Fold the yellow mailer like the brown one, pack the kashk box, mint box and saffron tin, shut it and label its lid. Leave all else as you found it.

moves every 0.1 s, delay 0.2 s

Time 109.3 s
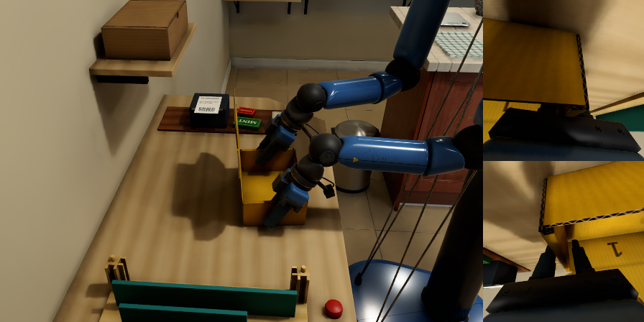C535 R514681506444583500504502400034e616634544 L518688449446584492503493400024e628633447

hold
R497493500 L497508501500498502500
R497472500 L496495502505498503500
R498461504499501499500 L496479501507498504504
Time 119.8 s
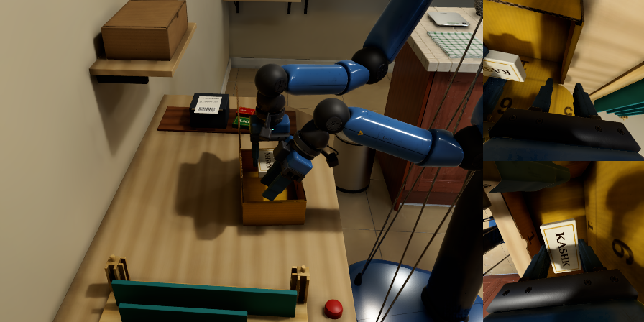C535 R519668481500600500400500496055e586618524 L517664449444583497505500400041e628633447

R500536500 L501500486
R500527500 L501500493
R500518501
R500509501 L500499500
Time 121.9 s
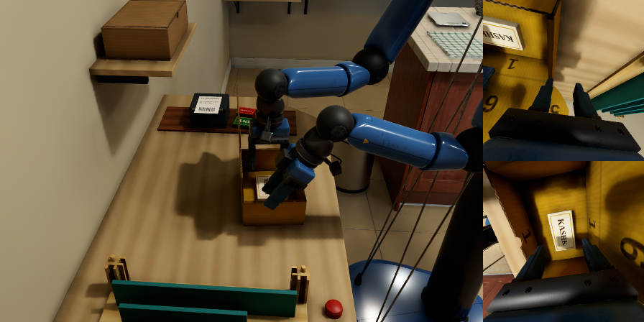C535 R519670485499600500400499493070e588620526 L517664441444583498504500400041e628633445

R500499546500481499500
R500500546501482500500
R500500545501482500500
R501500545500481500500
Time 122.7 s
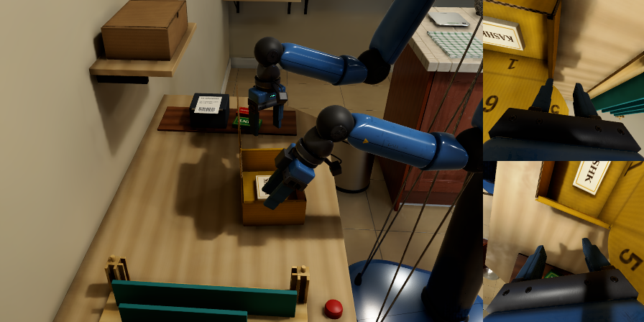C535 R519667524500600499419499442070e595627543 L517664441444583498504500400041e628633445

R489501543501482500500
R486503542500481500500
R484506541500481500500
R484512539501481500500
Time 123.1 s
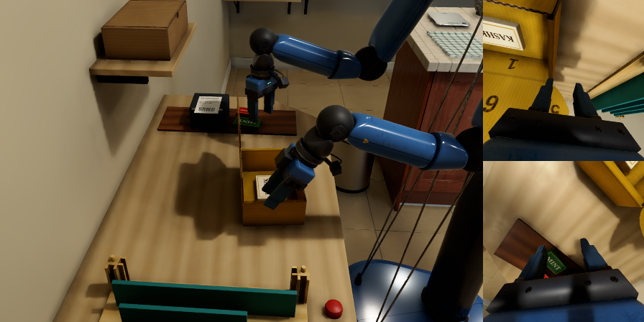C535 R516667544500600500439500421064e593627550 L517664442444583498504500400041e628633445

R486519535501482500500
R489521528500485500500
R492518521500488500500
R496510511501493501500
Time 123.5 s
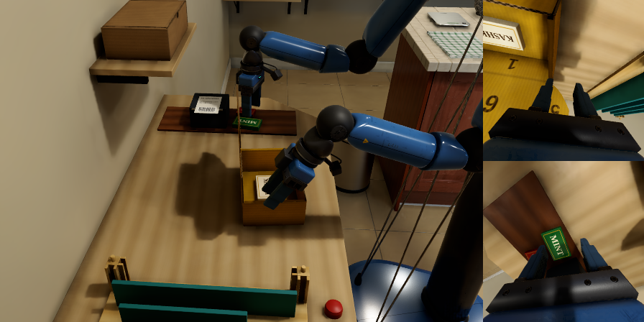C535 R509673562500600500464500407064e588624556 L517664442444583498504500400041e628633445

hold
hold
R500499499500500500500
R500500500
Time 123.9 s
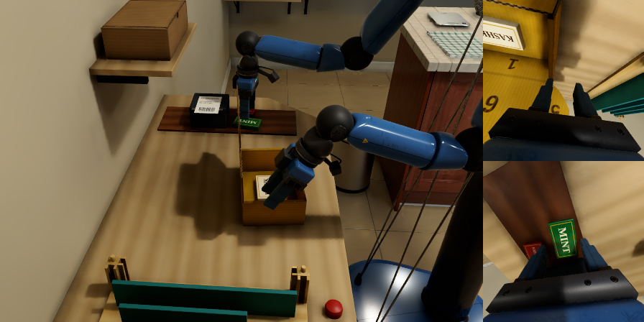C535 R507678567500600500475500403064e586623558 L517664442444583498504500400041e628633445

hold
hold
hold
R512500496500500500509
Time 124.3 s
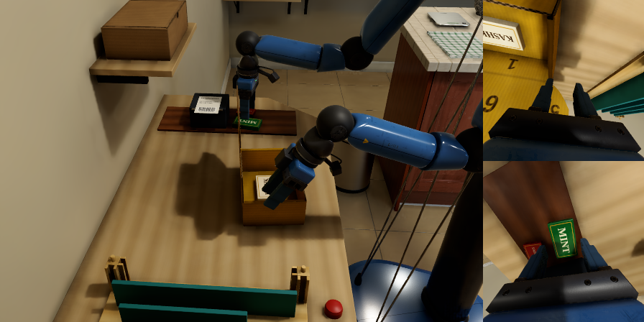C535 R507678567500600500475500403064e586623558 L517664441444583498504500400041e628633445

R522502493
R517511494
R506520498
R501521500
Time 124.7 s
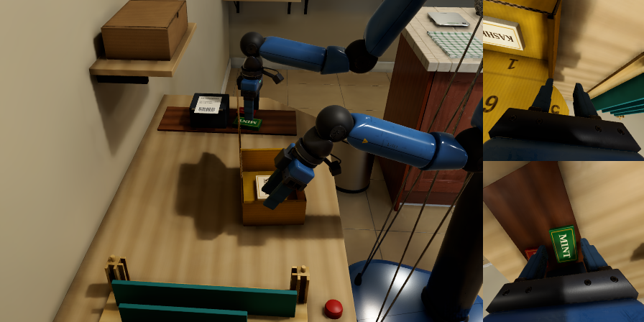C535 R511679566500600500475500403064e591626557 L517664442444583498504500400041e628633445

R499516500
R499511500
R500506500
R501502500
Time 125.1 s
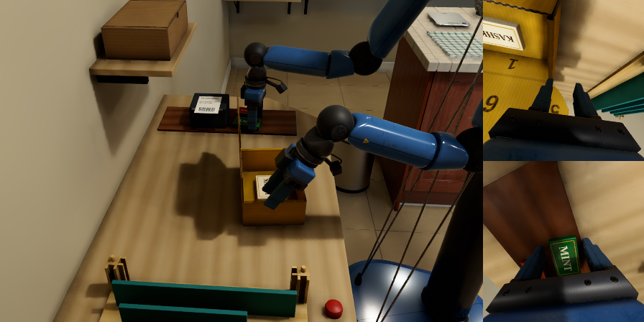C535 R513687565500600500475500403073e592626557 L517664442444583498504500400041e628633445

hold
hold
R500500500500500500497
hold
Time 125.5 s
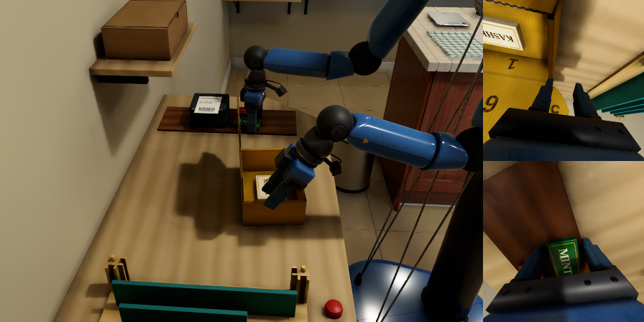C535 R513688565500600500475500403073e592626557 L517664442444583498504500400041e628633445

hold
hold
R500499500500500500497
hold
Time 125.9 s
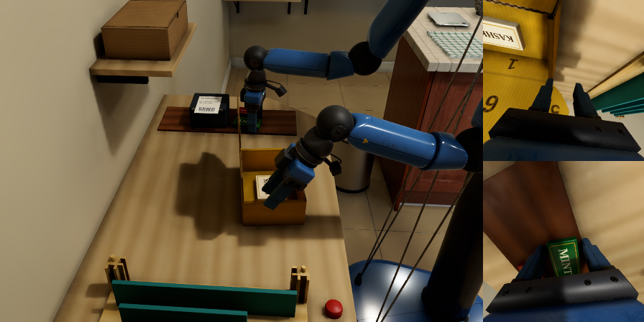C535 R513689565500600500475500403070e592626557 L517664442444583498504500400041e628633445

R500500500500500500497
hold
R500500500500500500497
hold
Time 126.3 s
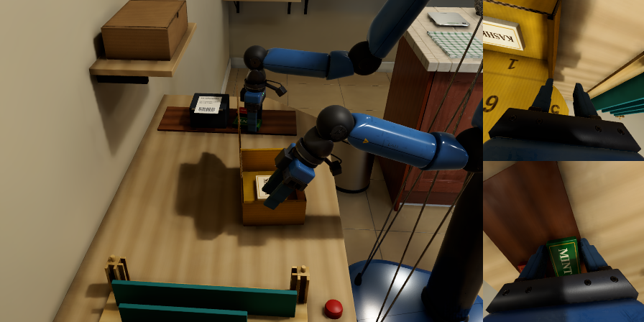C535 R513688565500600500475500403064e592626557 L517664442444583498504500400041e628633445

R501499500500500500497
hold
R500500500500500500497
R500500500
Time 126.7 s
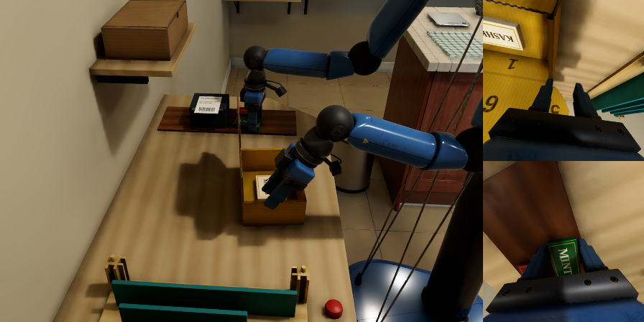C535 R513688565500600500475500403058e592626557 L517664442444583498504500400041e628633445

R500500500500500500497
hold
R500500500500500500497
hold
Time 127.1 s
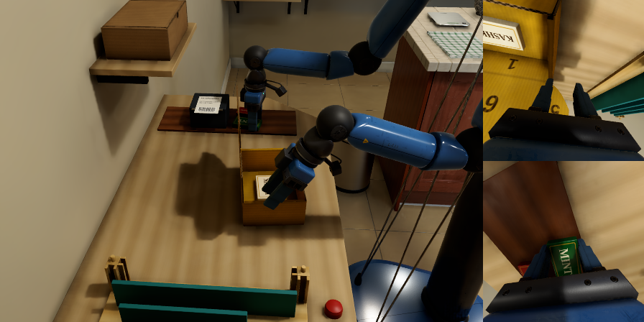C535 R513688565500600500475500403053e592626557 L517664442444583498504500400041e628633445

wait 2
R501478496
R502457491500501500500
R504455481500503500500
R507463472500507500500
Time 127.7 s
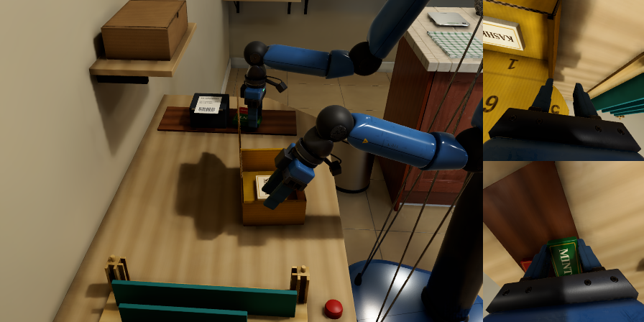C535 R513682564500600500475500403053e592627556 L517664442444583498504500400041e628633445

R508476465500512500500
R508488461499516500500
R508495459499519500500
R508498458500519499500
